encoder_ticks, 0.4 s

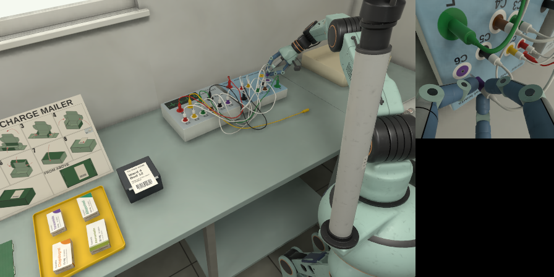R joints 30 55 54 54 71 -106, 657 -190 106, 40 59 -70, 42 56 71, 11, tips 0 -17 147, 11 2 144, -12 4 145. Torso joints 269. Base. Camera -297 667 785, 67 -35 -65, -51 -86 -6
2394,2678,2663,2657,2852,838,11,0,-17,147,11,2,144,-12,4,145,269,0,0,2048

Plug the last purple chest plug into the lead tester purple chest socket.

2403,2707,2639,2680,2867,823,0,0,-18,147,-2,2,139,1,2,139,269,0,0,2048
